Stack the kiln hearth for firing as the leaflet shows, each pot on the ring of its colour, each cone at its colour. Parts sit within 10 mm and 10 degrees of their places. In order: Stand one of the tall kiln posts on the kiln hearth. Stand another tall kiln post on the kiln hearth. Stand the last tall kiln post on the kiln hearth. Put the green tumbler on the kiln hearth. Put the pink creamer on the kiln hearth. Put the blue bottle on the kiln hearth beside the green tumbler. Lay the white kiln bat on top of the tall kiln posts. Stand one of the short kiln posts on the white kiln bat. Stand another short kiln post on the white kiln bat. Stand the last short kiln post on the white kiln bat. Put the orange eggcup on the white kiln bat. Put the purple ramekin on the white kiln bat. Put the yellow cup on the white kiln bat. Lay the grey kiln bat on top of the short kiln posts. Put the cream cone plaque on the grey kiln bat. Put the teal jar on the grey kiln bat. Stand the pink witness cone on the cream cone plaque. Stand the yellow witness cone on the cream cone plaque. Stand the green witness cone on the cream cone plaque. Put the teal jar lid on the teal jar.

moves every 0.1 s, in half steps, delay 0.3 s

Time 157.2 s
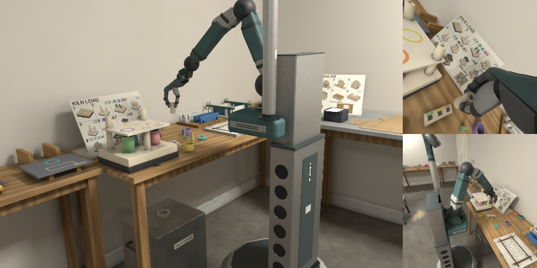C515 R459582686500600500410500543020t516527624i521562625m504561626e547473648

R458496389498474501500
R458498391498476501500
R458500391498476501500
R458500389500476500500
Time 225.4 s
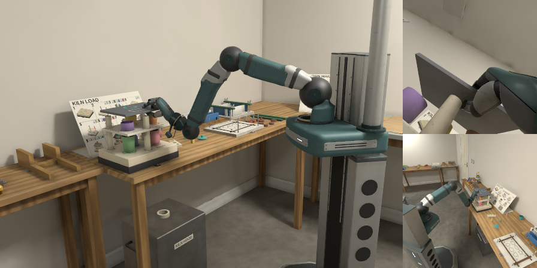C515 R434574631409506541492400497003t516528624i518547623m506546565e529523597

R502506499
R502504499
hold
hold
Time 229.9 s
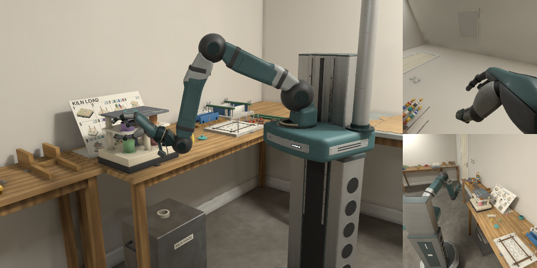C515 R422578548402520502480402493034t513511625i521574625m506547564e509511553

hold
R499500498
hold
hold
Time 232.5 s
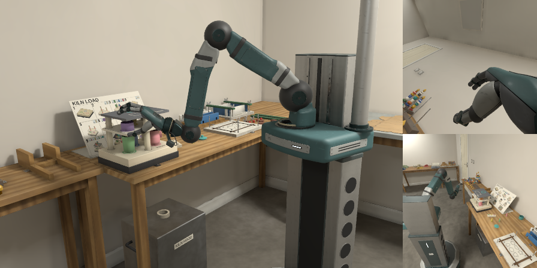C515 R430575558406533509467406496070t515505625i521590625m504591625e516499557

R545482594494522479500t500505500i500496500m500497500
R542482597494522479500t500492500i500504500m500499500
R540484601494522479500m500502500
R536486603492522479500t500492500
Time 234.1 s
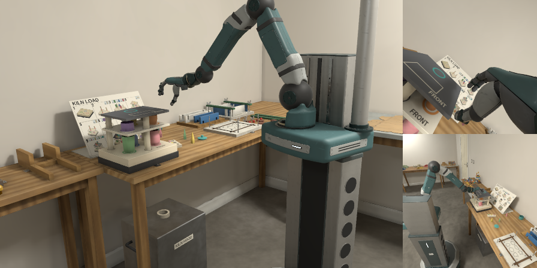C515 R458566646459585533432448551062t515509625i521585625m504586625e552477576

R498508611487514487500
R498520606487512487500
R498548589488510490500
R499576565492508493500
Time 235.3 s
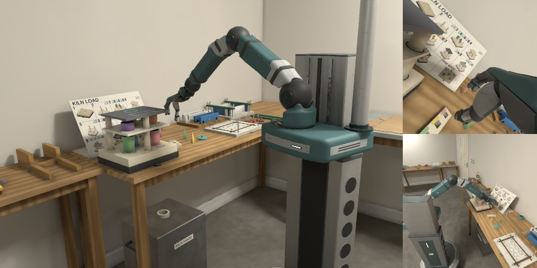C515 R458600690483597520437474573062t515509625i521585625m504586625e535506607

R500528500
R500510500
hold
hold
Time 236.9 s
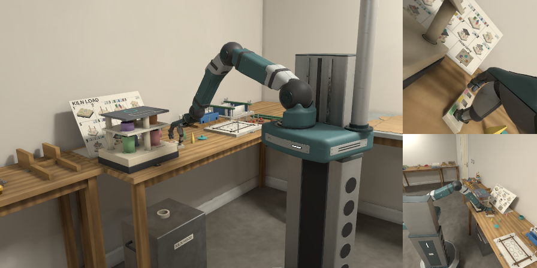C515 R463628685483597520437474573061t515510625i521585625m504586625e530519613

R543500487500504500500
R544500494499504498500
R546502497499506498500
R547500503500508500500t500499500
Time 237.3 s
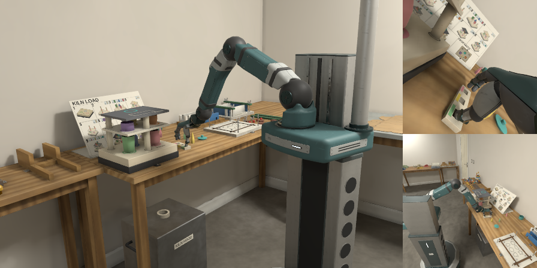C515 R472628680483596520439473574062t515509624i521585625m504586625e533513611

R546500506500508500500
R544500511500508500500
R542500517500508500500t500500501
R540500522500508500500
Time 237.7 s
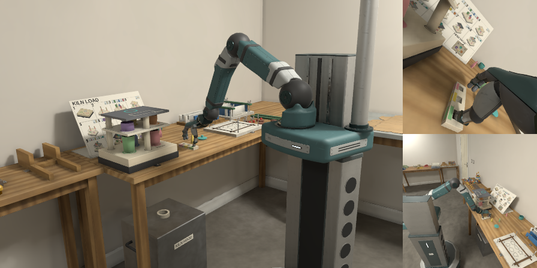C515 R482628680484596521442474577063t515507624i521585625m504586625e537510612

R539500525500508500500
R537500528500508500500t499500500
R534500532500508500500
R531502536499508498500
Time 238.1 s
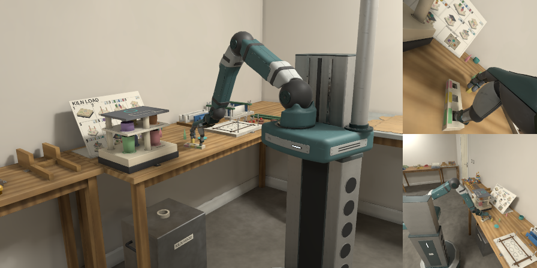C515 R491628684485596522447474581063t516508625i521585625m504586625e541509614

R528500537500506500500
R523500537502506499500t499500500
R518500540502506499500
R514500538500506500500
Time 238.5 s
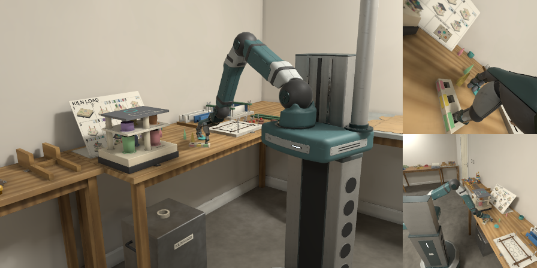C515 R498628691487597522452474584063t515508625i521585625m504586625e544510617

R511496535
R507476523500502500500t500501500
R503458510498502501500
R495460489491502500500
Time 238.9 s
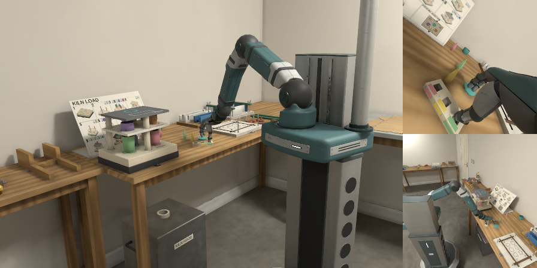C515 R501628699488597523456474586063t515508625i521585625m504586625e547512620

R488474472479504499500
R483490462472506498500
R480502461472506498500
R483506466475506499500
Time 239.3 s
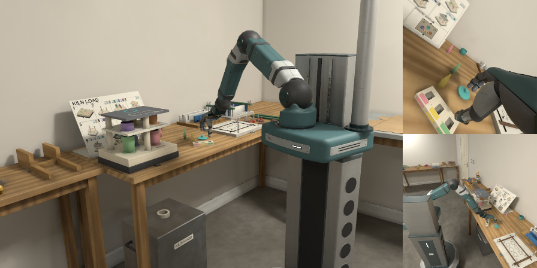C515 R501621699488598518457479588062t515508625i521585625m504586625e548508618

R486504473481506498500
R494500483488502499500
R496500493
R499500498500500500500
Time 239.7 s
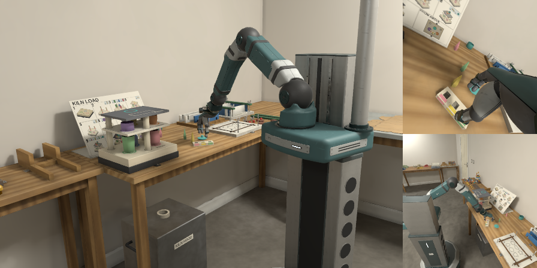C515 R498621691490599499462497592062t515508625i521585625m504586625e547505615

hold
hold
R499500503
R500500504
R500500504
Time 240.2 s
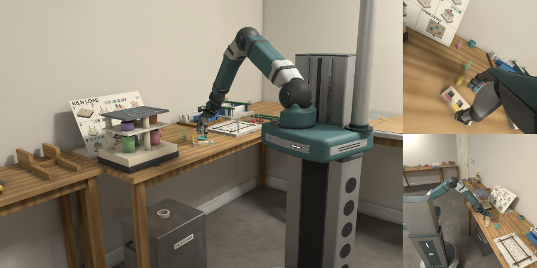C515 R497621689490599496462500593062t515508625i521585625m504586625e546505614

hold
hold
hold
hold
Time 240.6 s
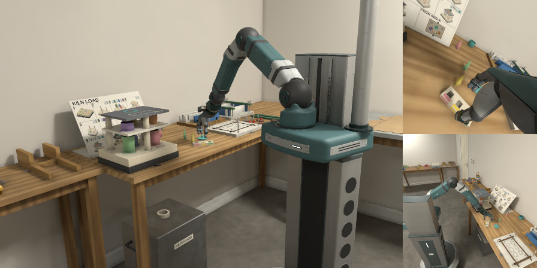C515 R497622690490599496462500593062t515508625i521585625m504586625e546505614

R500528500
R500556500
R500556500
R500538500
R501520497
hold
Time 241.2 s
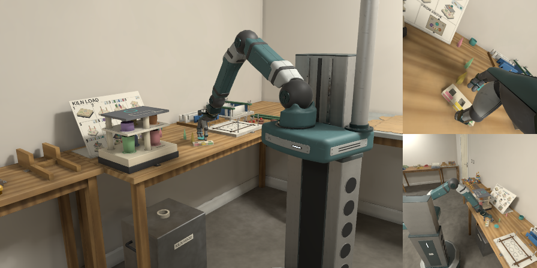C515 R497627690490599496462500593062t515508625i521585625m504586625e545509616

R500500500
hold
hold
Rt500504500i500495500m500495500
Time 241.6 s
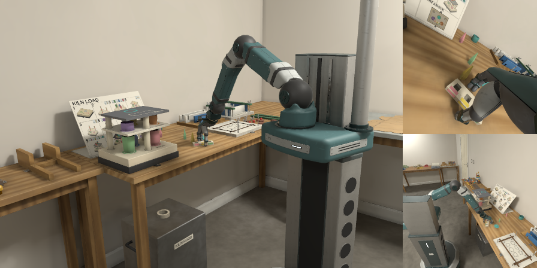C515 R497633690490599496462500593062t515508625i521585625m504586625e544512618

hold
Rt500504500m500495500
Rt500504500i500495500m500495500
Rt500504500i500495500m500495500
Rt500504500i500495500m500495500
Rt500504500i500495500m500495500
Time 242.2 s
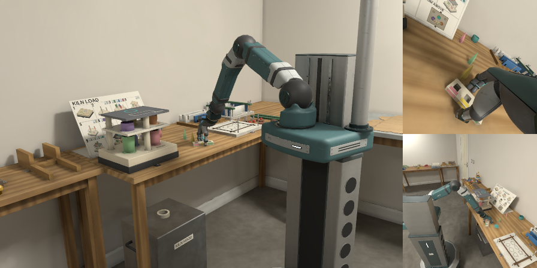C515 R497633690490599496462500593054t515512625i521581625m504581625e544512618

Rt500504500i500495500m500495500
Rt500504500i500494500m500495500
Rt500505500i501500500m500495500
Rt500500499i500502500m500495500
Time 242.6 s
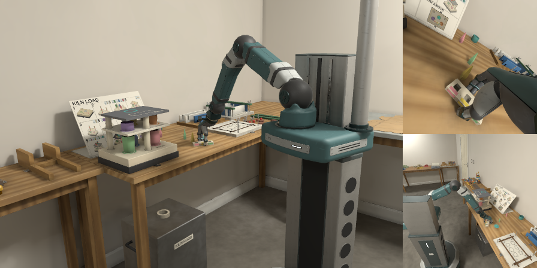C515 R497633690490599496462500593043t515516625i521575626m504575625e544512618

Rm500495500
Rt500503500i500496500m500500499
Rt500509499i500493499m500500499
Rt501513498i500492498m500499499
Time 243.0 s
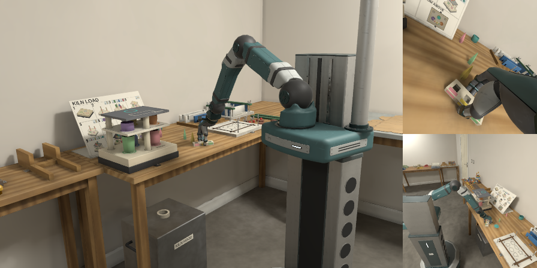C515 R497633690490599496462500593037t515519625i521573626m504569625e544512618

Rt501511498
Rm500497500
Rm500497499
hold
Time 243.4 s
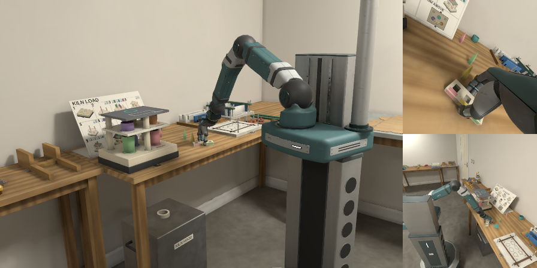C515 R497633690490599496462500593035t515520624i521571625m504569625e544512618

hold
R500460500
R500420500
R500398496
R497394490
R490394476497496499500
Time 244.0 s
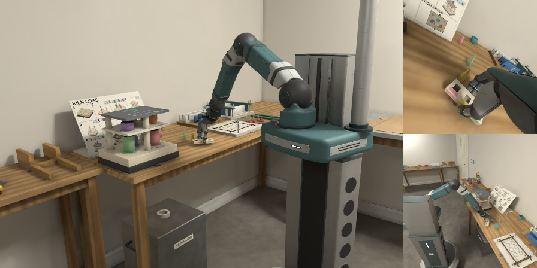C515 R497627690490599497462499593034t515521624i521571625m504569625e545510617

R484398459499492498500
R477408445500490500500
R470418432500488500500
R468426422499484498500
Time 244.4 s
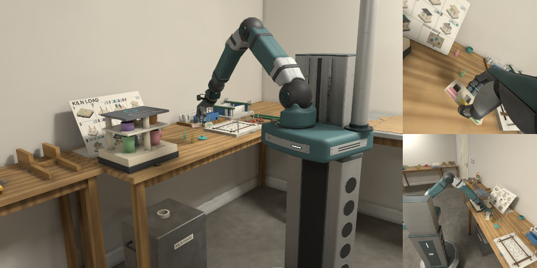C515 R496604686490599496461500592034t515521624i521571625m504569625e549496608

R463430418499482498500
R456434417499482498500
R448438419499482498500
R440444421500480500500
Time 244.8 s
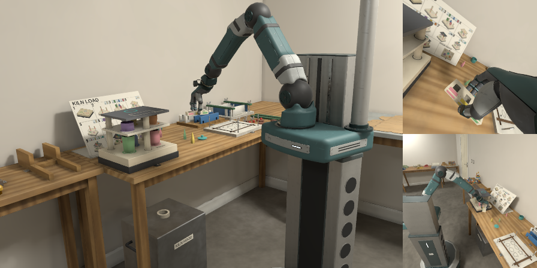C515 R489586671492600496451500587034t515521624i521571625m504569625e553484594

R432450422502478499500
R422456425501476497500
R415462429499476498500
R409472434500478500500
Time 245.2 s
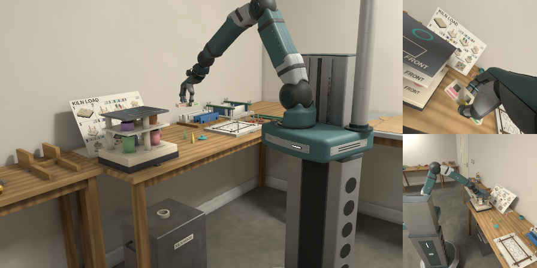C515 R478573654493600495439499579034t515521624i521571625m504569625e555477581

R402480440500478500500
R398486444500478500500
R395492448500480500500
R395498452500482500500
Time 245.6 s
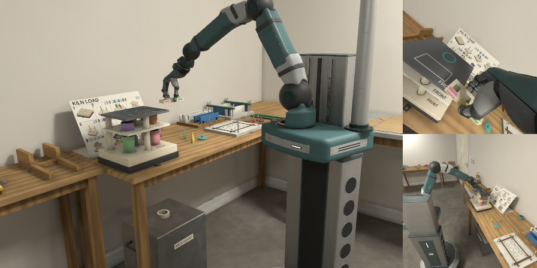C515 R460566639495600495426500567034t515521624i521571625m504569625e552477577

R403506459501484502500
R435526473501490502500
R469538487501494502500
R490526494501498502500
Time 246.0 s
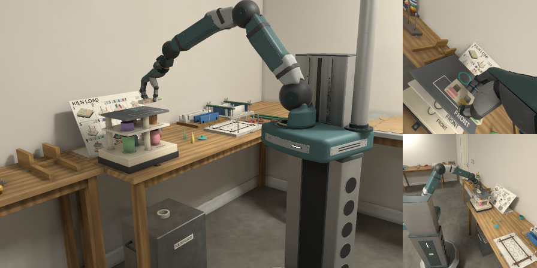C515 R438565629497600495417501556034t515521624i521571625m504569625e540483578

hold
hold
R500500500
hold
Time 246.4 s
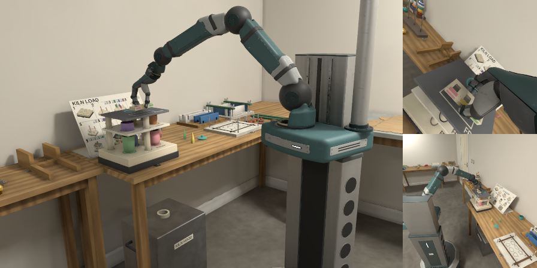C515 R431570626497600495415500552034t515521624i521571625m504569625e533488579

hold
hold
R501510502498502501500
R499522503496504502500
R499524503498504501500
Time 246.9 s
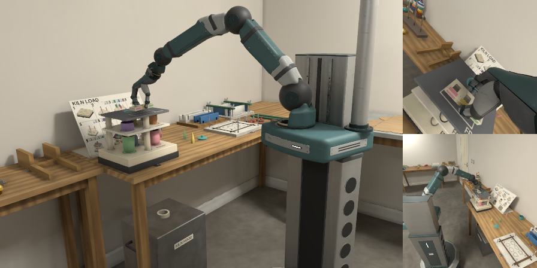C515 R431571626497600495415500553034t515521624i521571625m504569625e533488579

R501518502
R502510499
hold
hold
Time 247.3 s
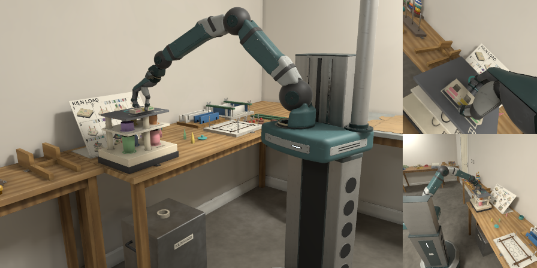C515 R431574627496600494416500554034t515521624i521571625m504569625e532489579

R500498500
Rt501507499i500495499
R500500500t500502500i500498500m500499500
Rt500499500i500501500m500501500
Rt500497500i500503500m500503500
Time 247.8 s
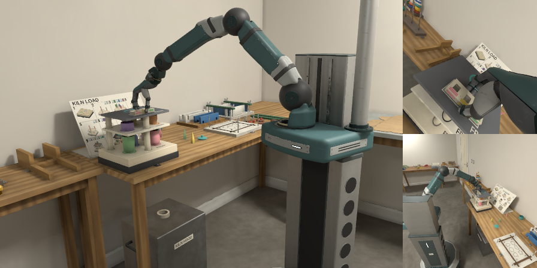C515 R431576627496600494416500555034t515521624i521571625m504569625e532489579

Rt500495500i500505500m500505500
Rt500493500i500508500m500509500
Rt500496500i500506500m500508500
hold
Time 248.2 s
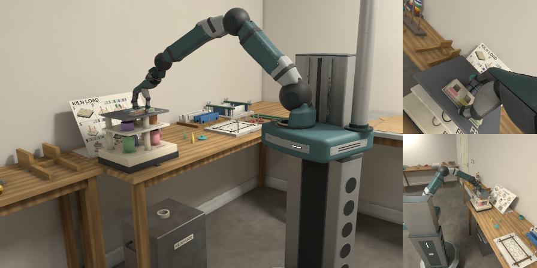C515 R431576627496600494416500555039t515518624i521573625m504571625e532489579

hold
hold
hold
hold
hold
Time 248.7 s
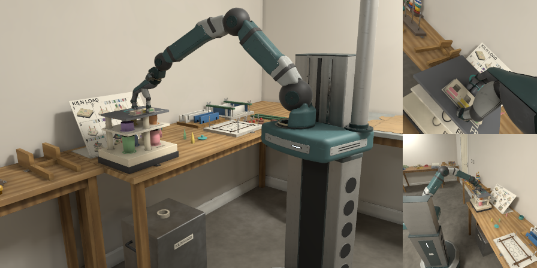C515 R431576627496600494416500555051t515513624i521580625m504580625e532489579

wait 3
R500464500t500491500i500510500m500510500
R500432500
R500428500
R500444500
R498470501
R500492500
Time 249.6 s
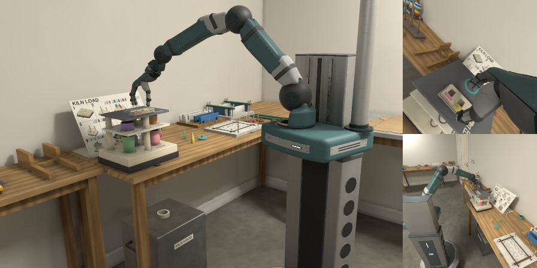C515 R431566627496600494416500555067t515506624i521588625m504588625e534487578

hold
hold
B500500498
B500500493
B500500484
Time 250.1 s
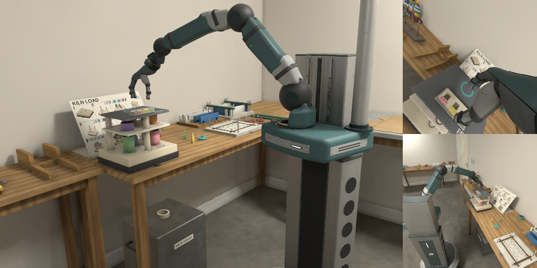C515 R431561627496600494416500555070t515505624i521590625m504589625e535486578

B500500475
R501500502 B500500468
B500500461
B500500454
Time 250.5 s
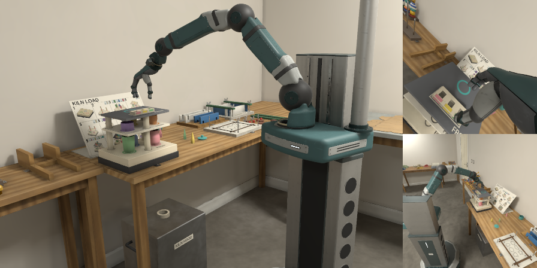C515 R433561632496600494418500557070t515505624i521590625m504589625e536486579

R501500502 B500500446
B500500441
B500500436
B500500431
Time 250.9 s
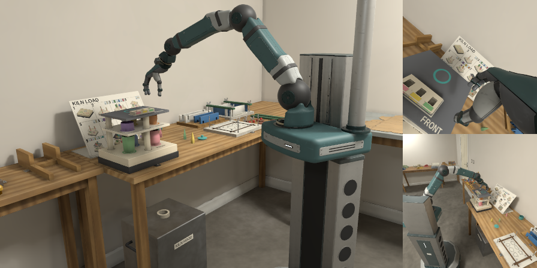C515 R444561652495600495426500567070t515505624i521590625m504589625e538486586

B500500426
R501498502 B500500423
B500500421
B500500420
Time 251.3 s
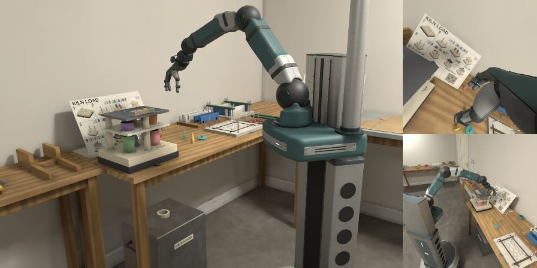C515 R465561681494600496441500581070t515505624i521590625m504589625e544486596

B500500418
B500500418
B500500419
B500500420
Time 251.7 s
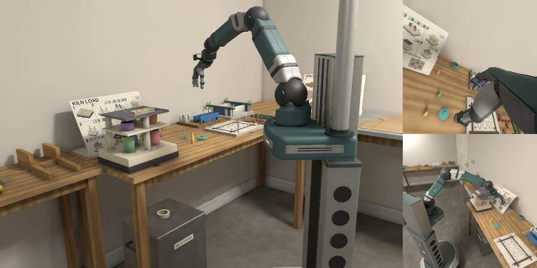C515 R498561709493600498463500593070t515505624i521590625m504589625e554486607

B500500422
B500500426
B500500431
B500500436
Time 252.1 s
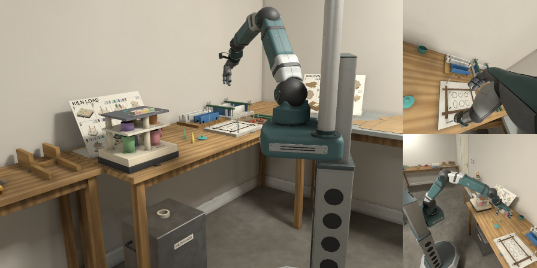C515 R537561728493600499487500599070t515505624i521590625m504589625e566486616

B500500440
R500500500 B500500446
B500500452
R499500498 B500500459
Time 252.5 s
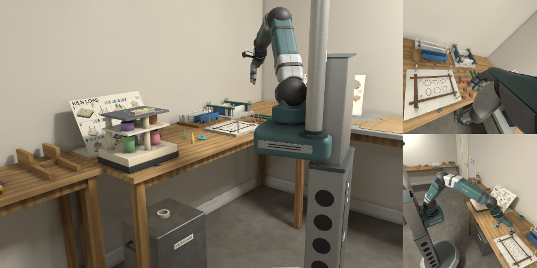C515 R573561736493600501507500600070t515505624i521590625m504589625e579486620

R499500498 B500500467
B500500476
R498500501 B500500483
R498500501 B500500491
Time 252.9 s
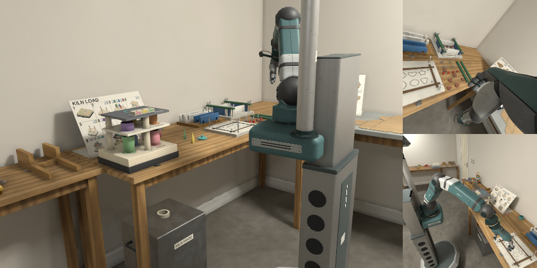C515 R597561737493600502521500598070t515505624i521590625m504589625e588486622

B503500498
B513500504
R498500501 B527500509
B541500512
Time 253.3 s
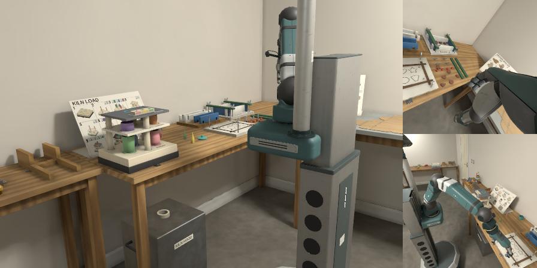C515 R605561737493600502526500597070t515505624i521590625m504589625e591486622

B551501514
B557501517
B559501516
B558501515
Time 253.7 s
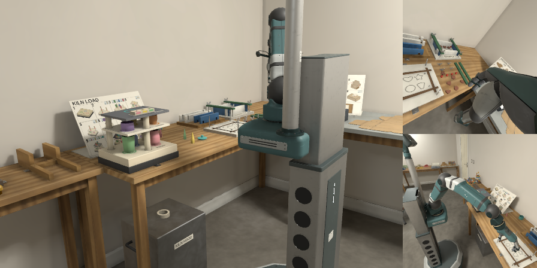C515 R590561745493600502523500597070t515505624i521590625m504589625e581486629

B553501514
B545501512
B534500509
B520500505
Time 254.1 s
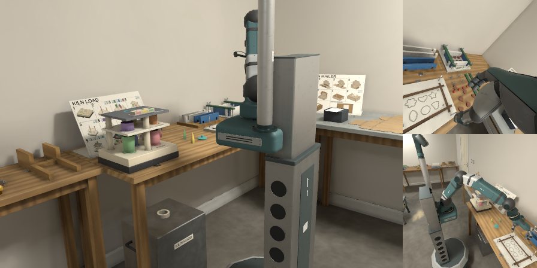C515 R560561761493600501518500598070t515505624i521590625m504589625e558486644

hold
hold
hold
hold
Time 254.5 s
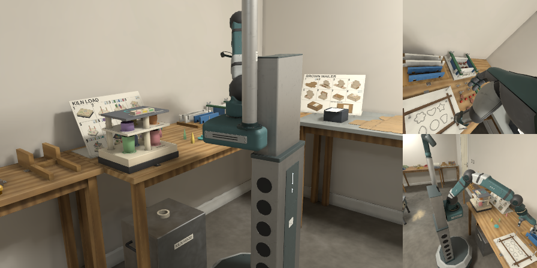C515 R546561769493600501516500599070t515505624i521590625m504589625e544486653

hold
hold
R469514500502498504500
R433532505504496504500
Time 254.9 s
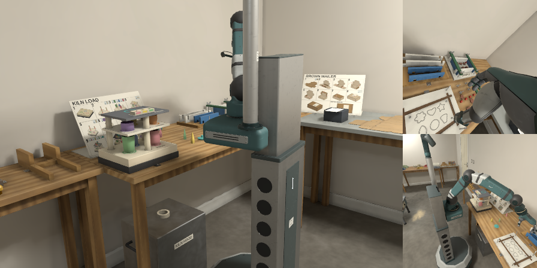C515 R546561768493600501516500599070t515505624i521590625m504589625e544486653

R413542506505494506500
R407544507506494508500
R404546506506494508500
R403544507507494510500
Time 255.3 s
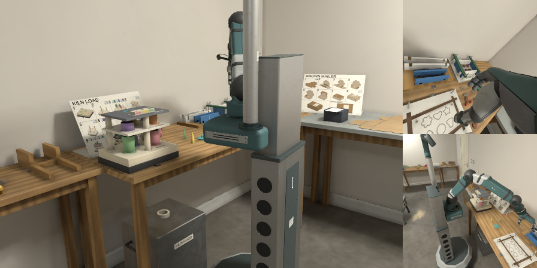C515 R537565769490599503514498599070t515505624i521590625m504589625e542487654

R402546505505494511500
R402546505505494511500
R403546507505494511500
R403544507505494511500
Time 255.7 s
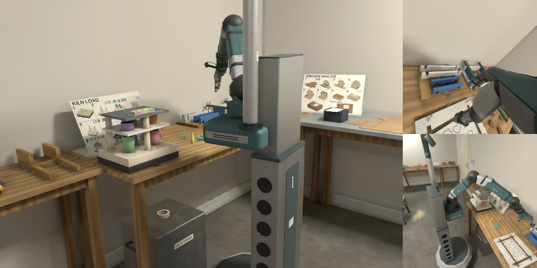C515 R516575771484598507509494599070t515505624i521590625m504589625e535489657

R403544507505494511500
R403544507504494512500
R403546507504496512500
R403546507504496512500
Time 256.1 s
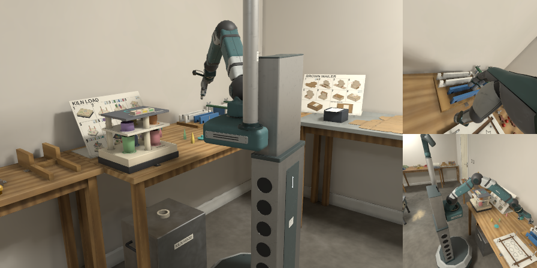C515 R495585772476597510506491599070t515505624i521590625m504589625e528495662

R404546506504494512500
R404544506504494512500
R404544506504496512500
R404546506502496513500
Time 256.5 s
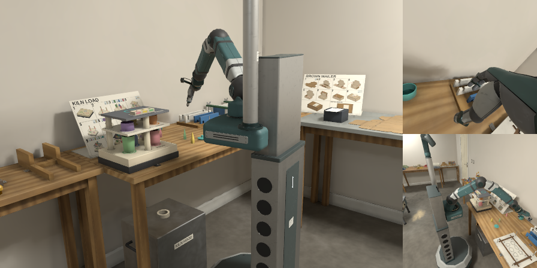C515 R474595774468594511503489599070t515505624i521590625m504589625e519504667

R403546507502496513500
R404546506502496513500
R407544507502496513500
R411542507502496513500
